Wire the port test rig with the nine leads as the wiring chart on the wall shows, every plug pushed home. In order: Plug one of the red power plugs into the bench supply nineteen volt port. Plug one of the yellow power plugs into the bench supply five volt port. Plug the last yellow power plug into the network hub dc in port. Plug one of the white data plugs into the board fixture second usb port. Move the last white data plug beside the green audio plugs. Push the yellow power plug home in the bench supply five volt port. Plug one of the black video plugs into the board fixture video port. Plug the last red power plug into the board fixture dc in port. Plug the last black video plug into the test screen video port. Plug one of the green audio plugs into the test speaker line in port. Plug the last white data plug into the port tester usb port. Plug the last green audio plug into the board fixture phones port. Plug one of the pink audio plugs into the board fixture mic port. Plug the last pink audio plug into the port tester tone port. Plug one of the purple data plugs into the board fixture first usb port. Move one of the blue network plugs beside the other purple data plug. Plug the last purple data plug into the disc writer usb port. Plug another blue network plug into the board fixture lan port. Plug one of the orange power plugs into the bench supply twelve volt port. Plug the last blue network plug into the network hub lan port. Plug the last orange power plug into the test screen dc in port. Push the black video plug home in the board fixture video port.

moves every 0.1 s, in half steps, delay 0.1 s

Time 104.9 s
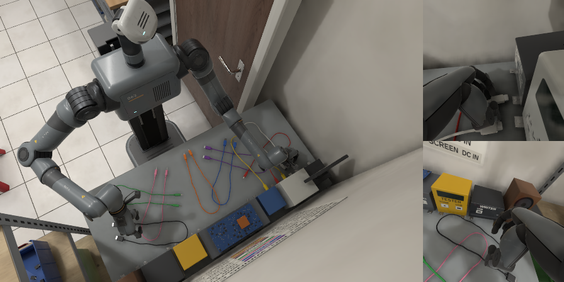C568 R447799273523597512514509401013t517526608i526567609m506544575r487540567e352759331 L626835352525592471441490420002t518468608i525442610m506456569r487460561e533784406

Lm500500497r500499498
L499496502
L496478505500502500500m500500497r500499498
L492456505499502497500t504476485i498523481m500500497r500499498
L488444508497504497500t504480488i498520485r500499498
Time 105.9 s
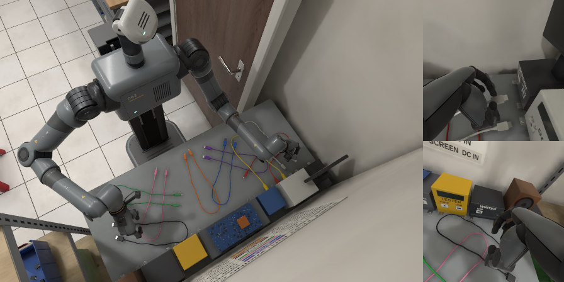C568 R448799273523597512514509401013t517526608i526567609m506544575r487540567e352759331 L620815355527589463435488425003t516468608i525442610m506455562r486457555e528789414

L439420515486512492500t506473483i498525478e464518533
L435422513485512494500e471512536
L434426511485512494500e483506543
R500500500 L430434503487512495500e486506537
L423446489491512496500e478506517
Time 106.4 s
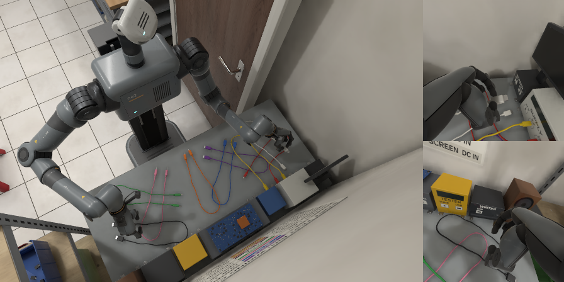C568 R447799273523597512514509401013t517526608i526567609m506544575r487540567e352759331 L604793358528581448426483435002t516468608i525442610m506455563r486457556e519793426

L417462470493514497500e480504512
L415484452496516499500e487502510
L417498444498516499500e498502506
L420506441500516500500e497502497
L421508439502518501500e491502486
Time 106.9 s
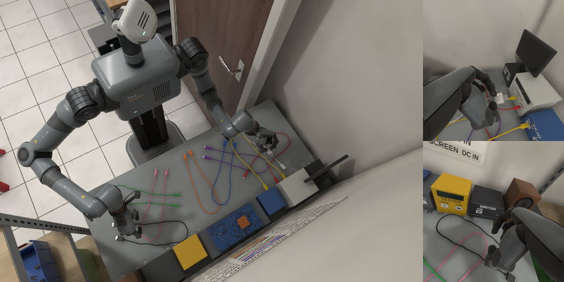C568 R447799273523597512514509401013t517526608i526567609m506544575r487540567e352759331 L581784349523576440418482446002t516468608i525442610m506455563r486457556e515794430

L419508439502518501500e486502480
L419510439500518500500t507474483i498525479e498500484
L421518439500516500500t506478487i498522483m500500499r500500499e512498492
L425532443503516499500t506482490i499519486e510498495
L435546447503518499500t506479488i498521484e497500497
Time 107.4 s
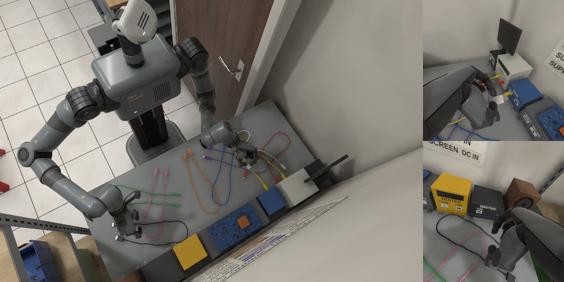C568 R447799273523597512514509401013t517526608i526567609m506544575r487540567e352759331 L559787332514577438410483459002t516468608i525442610m506455563r486457556e515795426

L438558448502516501500t506476486i498523482m500500501r500500501e489504496
L438564450502512501500t507474483i498525479e488504491
L438564448504504500500t506476485i498523481e506498479
L440566449509494499500t506479488i498521484e517492455
L445564449513486499500t507477486i499523482e507490432
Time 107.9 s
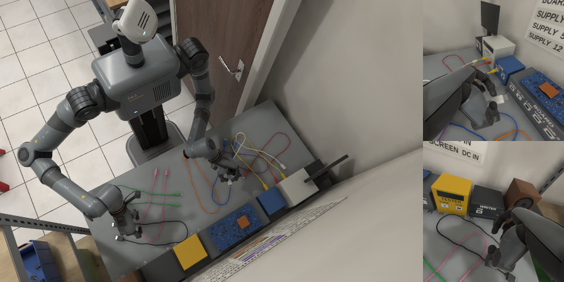C568 R447799273523597512514509401013t517526608i526567609m506544575r487540567e352759331 L540802318508579439406485469002t516468608i525442610m506455563r486457556e514795422

L447560443515476499500t507474484i498525479e479488410
L448552439517470500500t507473482i498526477e456480397
L452542441518468503500t507475484i498524480e458468392
L461534446518468503500t507473482i498526477e473456391
L471528452520468503500e483444395
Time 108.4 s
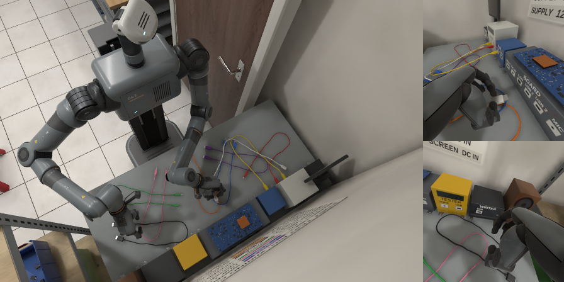C568 R447799273523597512514509401013t517526608i526567609m506544575r487540567e352759331 L526818303520587455416492446002t516468608i525442610m506455563r486457556e509789397

L483518468516474504500e484448419
L492506486507486503500e491472462
Lt507474483i498525478
Lt507478487i499522483m500500499r500500499
Lt507482490i499519486m500499498r500499498
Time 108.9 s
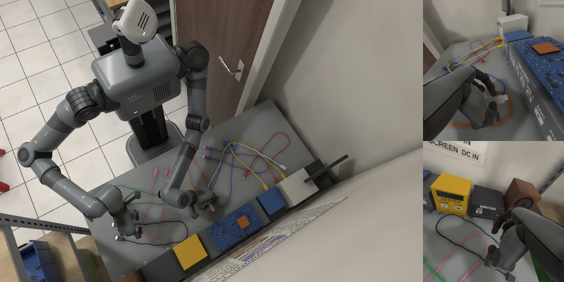C568 R447799273523597512514509401013t517526608i526567609m506544575r487540567e352759331 L522823296526591469428497431002t516468608i525442610m506455563r486457556e505780381

Lt506486493i499515489
Lt505487493i499514490
Lm500501501r500500501
L500500500
hold
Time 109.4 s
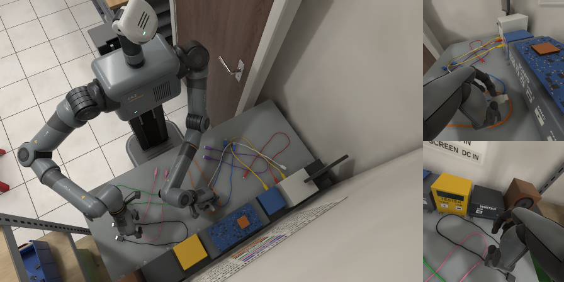C568 R448799273523597512514509401013t517526608i526567609m506544575r487540567e352759331 L522823296526591469428497431003t518468608i525443609m506454561r486457555e505780381

hold
hold
hold
hold
hold
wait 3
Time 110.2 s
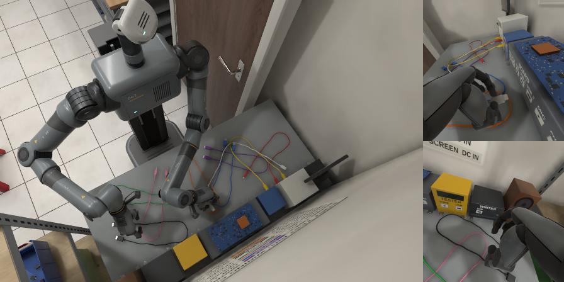C568 R448799273523597512514509401013t517526608i526567609m506544575r487540567e352759331 L522823296526591469428497431003t518469608i525443609m506455562r486456556e505780381

hold
hold
hold
hold
hold
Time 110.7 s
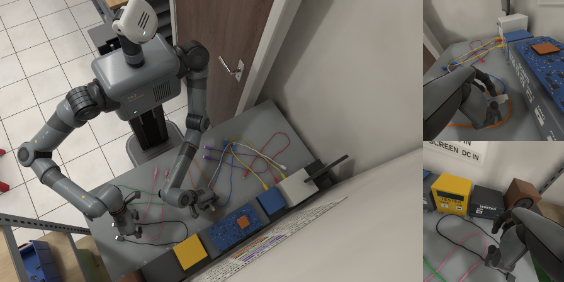C568 R448799273523597512514509401013t517526608i526567609m506544575r487540567e352759331 L522823296526591469428497431003t518469608i525443609m506455562r486456556e505780381

hold
hold
hold
hold
hold
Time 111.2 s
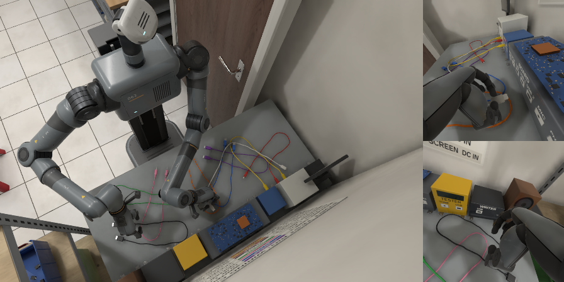C568 R448799273523597512514509401013t517526608i526567609m506544575r487540567e352759331 L522823296526591469428497431003t519469608i525443609m506455562r486456556e505780381

hold
hold
hold
hold
hold
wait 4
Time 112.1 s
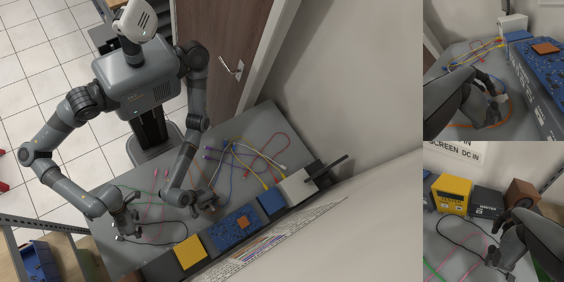C568 R448799273523597512514509401013t517526608i526567609m506544575r487540567e352759331 L522823296526591469428497431003t519469608i525443609m506455562r486456556e505780381

hold
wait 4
L509502488500504504500e514494492
L518506477502508507500e527486487
L520506476502512507500t502485492i499514491m500500501e528484487
L519504477502512507500e525486490
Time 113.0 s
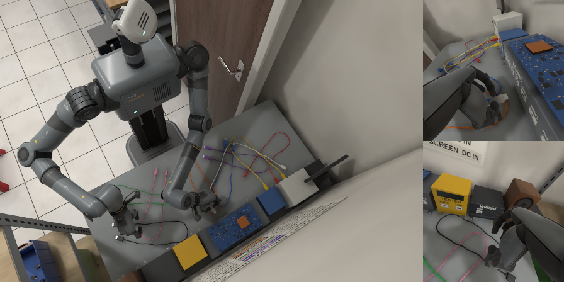C568 R447799273523597512514509401013t517526608i526567609m506544575r487540567e352759331 L524824293522592469425495434003t519469608i525443609m506455562r486456556e508778379

L514504480501510509500e521488491
L513502484501510509500t502486493i499513492e520490493
L510500485503512508500
L509500488503510508500
L508500490500506504500
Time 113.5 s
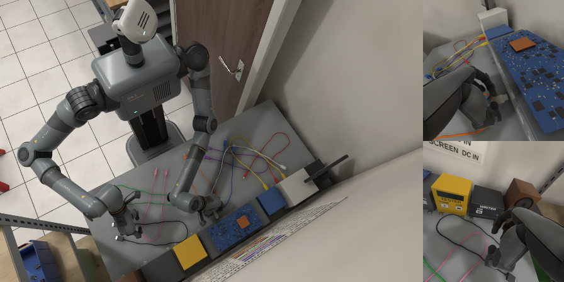C568 R448799273523597512514509401013t517526608i526567609m506544575r487540567e352759331 L527825288511594469419491442003t518469609i525443609m506455563r486456556e514775377

L506498490
L505498491
L504498491t503484491i499514491e506490490
L504500491t505482490i499516490
Lt506479488i499518487
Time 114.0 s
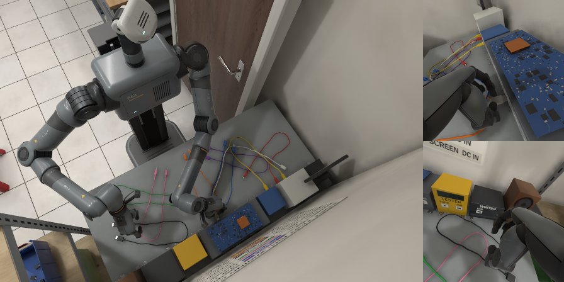C568 R447799273523597512514509401013t517526608i526567609m506544575r487540567e352759331 L529825287510594469418490443003t516469608i525443609m506455563r486456556e515773375

Lt507477486i498521485
R499500497 Lt508474484i498523483
L502500494t508472481i498524481
L503500493500496500500
L503500486500488500500t509471479e496478477
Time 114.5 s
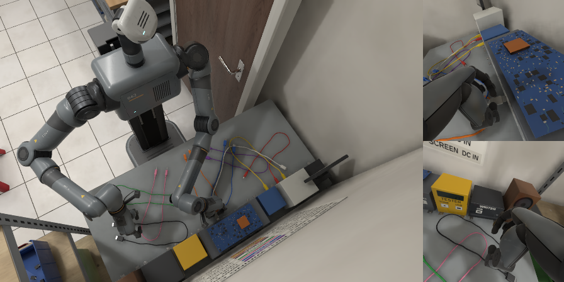C568 R447798273523597512514509401013t517526608i526567609m506544575r487540567e352759331 L529825286510595469418490443002t515469609i525444608m506455563r486456556e515773375

L505500482500482500500e493466467
L508498479498482499500t511471477i498519488e489466468
R503502499 L508500486500486500500t507478485i499508504e490472475
L506498490e496480483
L505498493t504496500i500493513m500500501r500501502e499488491
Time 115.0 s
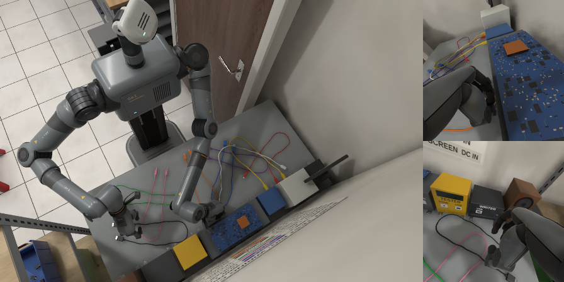C568 R447799273523597512514509401013t517526608i526567609m506544575r487540567e352759331 L530825282514595471426490433000t514457604i524462594m506455563r486456556e513766368

Lt504504503i501486512m500501505r500502505
Lm500501507r500503507
Lm500501508r500502507
Lm500500506r500501505
L500500500m500500504r500500503
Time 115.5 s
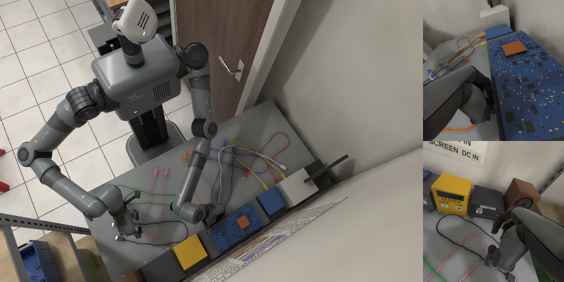C568 R447799273523597512514509401013t517526608i526567609m506544575r487540567e352759331 L530825282514594470427490433000t513454606i523461600m506456571r487460564e513764367

Lr500500502
Li501488508m500500501
Lm500500501
Lt503505501
Lt503505502
hold
Li501488509
Li501488508
hold
Lt502506502
hold
hold
Li501489508
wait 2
Li501489507
hold
Lt502506501
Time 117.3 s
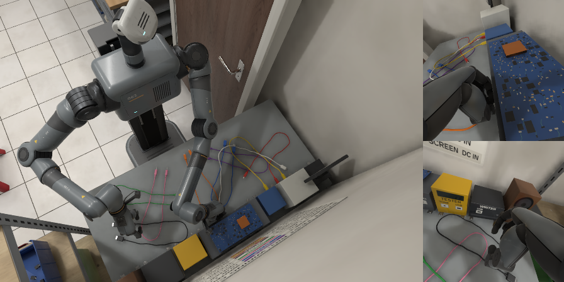C568 R447799273523597512514509401013t517526608i526567609m506544575r487540567e352759331 L530825282514594470427490433000t512454607i524457601m506456575r487460566e513764367

hold
hold
Lt502503501
Lt502499499i500497502m500500498r500500499
L502500501i500499501m500500497r500500498
L500494506t501503500i500496501m500500498
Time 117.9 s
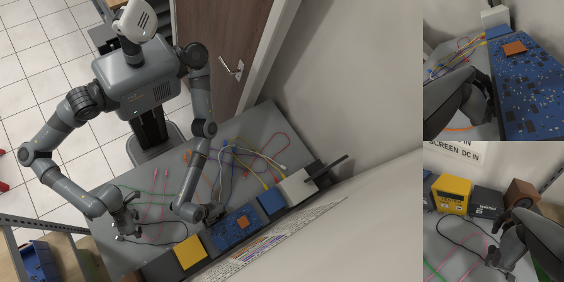C568 R447799273523597512514509401013t517526608i526567609m506544575r487540567e352759331 L530824282514594470427490433000t513459608i524449607m506456574r487460566e513764367

L495486513500502500500t501511502i501488502m500500501r500500501e522512515
L490484520498510499500t500516502i502484501m500500503e534522528
L490484526497518497500t500514502i501487501r500500502
L488482532497522497500t501508500
L487482534497524497500t502502498i500498500
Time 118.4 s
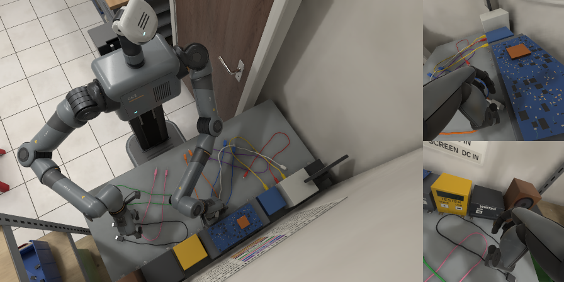C568 R447799273523597512514509401013t517526608i526567609m506544575r487540567e352759331 L529821286513594468422490439011t514473609i526434608m506456575r487460566e519769373

L486482535497524497500
L485482539497524497500i500501500
L487484540498524499500t501500500
L489486534498522499500e534510539
L492492521498512499500t501499500
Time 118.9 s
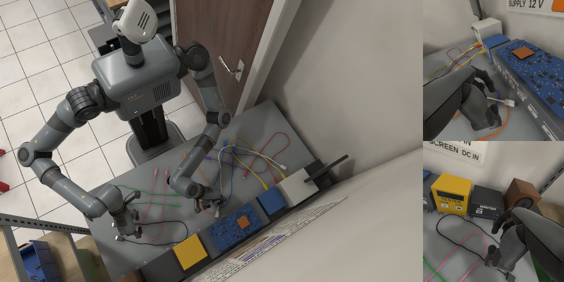C568 R447799273523597512514509401013t517526608i526567609m506544575r487540567e352759331 L525816296507592462409490459013t516475608i526433608m506456575r487460567e529777387

hold
hold
hold
L511518487500506500500
L523538474500514500500
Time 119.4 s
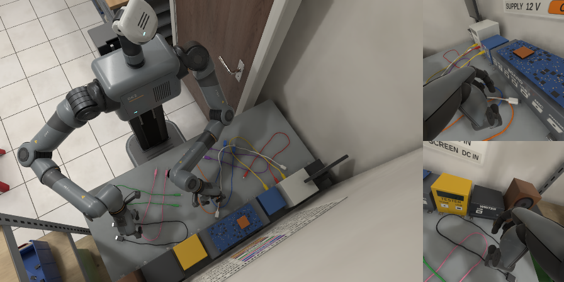C568 R447799273523597512514509401013t517526608i526567609m506544575r487540567e352759331 L524815298505592461407490464013t517474608i526433608m506456575r487460567e532777389

L524546471500516500500
L522544472500516500500
L518540475500516500500
L516536480500516500500
L511532487500516500500
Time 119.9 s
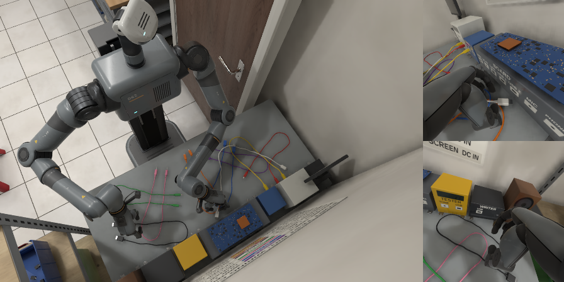C568 R448799273523597512514509401013t517526608i526567609m506544575r487540567e352759331 L529826291500592461403490477013t517474608i526433608m506456575r487460567e533776389

L507530492500516500500e511496504
L506526496500516500500
L504522500500514500500
L500512500500508500500
hold
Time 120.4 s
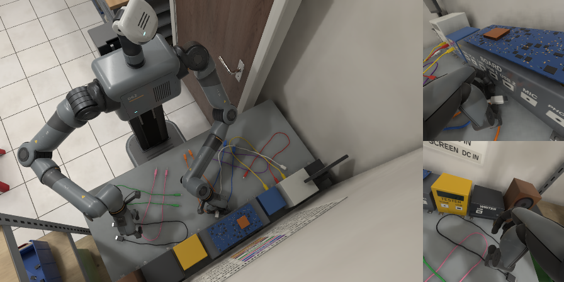C568 R448799273523597512514509401013t517526608i526567609m506544575r487540567e352759331 L531834289494592462401490491013t517474608i526433608m506456575r487460567e535775390

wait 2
Lt500499500i500501500
Lt500496500i499504500
hold
Lt500496500i499504501
Li499504500
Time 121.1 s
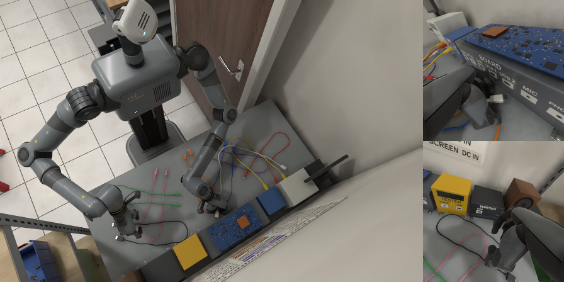C568 R448799273523597512514509401013t517526608i526567609m506544575r487540567e352759331 L531834289494592462401490492008t517471608i526436609m506456575r487460567e536775390

Li499505500
Lt500499500i499505500
Lt500501500i500500501
Lt501493497i499508496m500500499r500500499
Lt503482490i499517488m500500497r500500497
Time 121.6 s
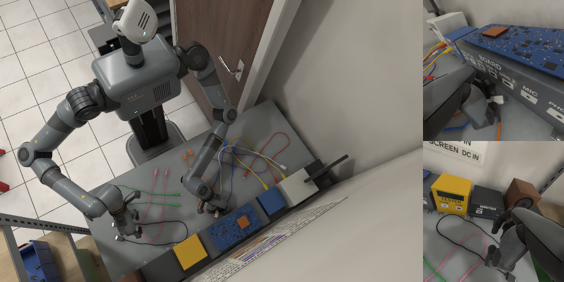C568 R447799273523597512514509401013t517526608i526567609m506544575r487540567e352759331 L531834289494592462401490492004t517469608i525441610m506456575r487460567e536775390

Lt505473484i498524481
Lm500500497r500500497
Lt505472483i498525481m500500497r500500497
Lm500500497r500500497
Lt504476486i498521485m500500497r500500497
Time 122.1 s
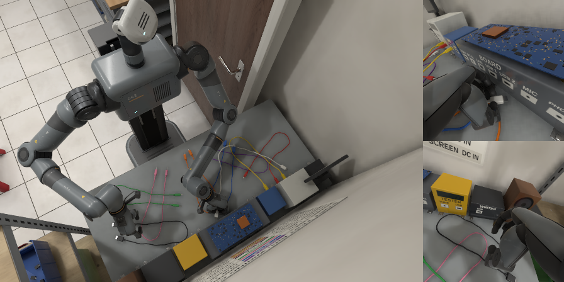C568 R447799273523597512514509401013t517526608i526567609m506544575r487540567e352759331 L531834289494592462401490492003t517468608i525442609m506456571r487460563e536775390

Lt504480489i499518488m500500497r500500497
L495496509t503484491i499514491m500500497
L488488519499498497500t502486492i499513492m500500497r500499497
L482486530499496497500m500500497
L476490536499496497500t503485492i499514491m500500497
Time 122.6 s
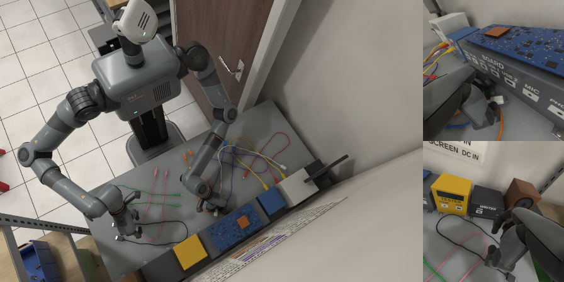C568 R448799273523597512514509401013t517526608i526567609m506544575r487540567e352759331 L530833291495592462401491492003t517468608i525442609m506456566r487459558e536776392

L471494542t503483491i499515490m500499498r500499499e504510523
L469498548501498496500t504480489i499518488r500498499e503510525
L471502547501496496500t504478487i498520485e498512523
L472502540501496498500t505475485i498522483
L476504536501496498500t505474484i498523482
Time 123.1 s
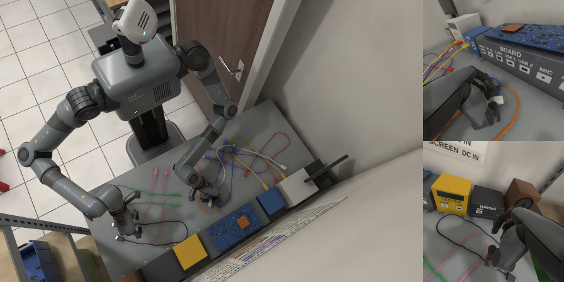C568 R448799273523597512514509401013t517526608i526567609m506544575r487540567e352759331 L522831302499592462401494489003t517468608i525442609m506455563r486457556e537779399

L479506533501496496500t505475485i498523483
L485512522500496496500t504479487i498519486m500499499r500500499
L491516513t504483491i499516490m500499498
L495512507501498498500t503486493i499513492
Lm500501500
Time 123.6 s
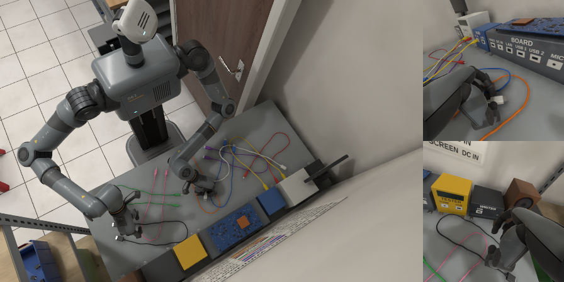C568 R447799273523597512514509401013t517526608i526567609m506544575r487540567e352759331 L517834310503592461401497485003t517468608i525442610m506454563r486457555e534782402

L500502500t503485492i499514491r500500501
Lt504482490i499517489
Lt503483491i499516490m500500501
Lt501493497i499507496m500499500
Lt500501500i500499500r500500499
Lm500500499
Lt500502500i500498500
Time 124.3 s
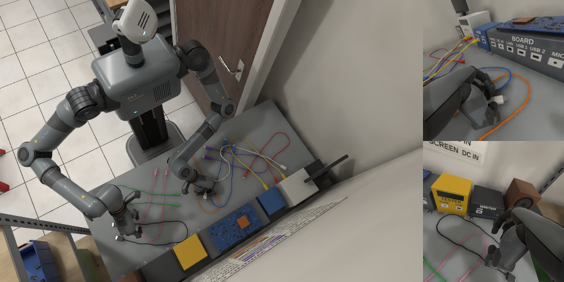C568 R447799273523597512514509401013t517526608i526567609m506544575r487540567e352759331 L517834310503592462401497485003t517469608i525442609m506455563r486457556e534783402

Lt500503500i500497500
Lt500505500i500494500m500500501r500500501
Lt501506500i501492500m500501506r500501505
Lt501503500i501494500m500499507
Li500497500m500499507r500503507
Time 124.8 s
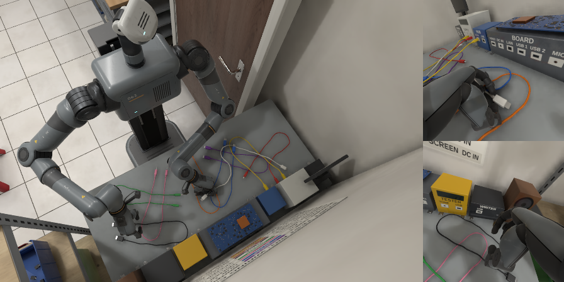C568 R448799273523597512514509401013t517526608i526567609m506544575r487540567e352759331 L517835310503592462401497485012t517474608i526436609m506455564r486457557e534783402

Lt500499500m500500506r500502507
Lm500501505
Lm500501504
L500498500r500500502
Lr500500501
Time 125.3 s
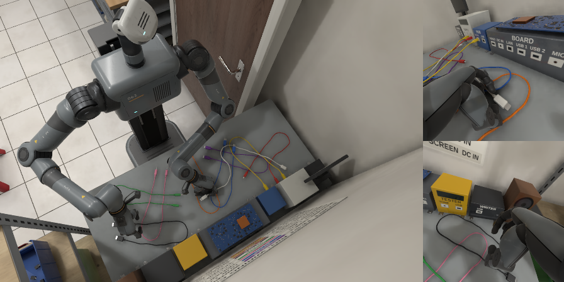C568 R447799273523597512514509401013t517526608i526567609m506544575r487540567e352759331 L517834310503592462401497485013t517474608i526433609m506456573r487460566e534783402

hold
hold
hold
hold
hold
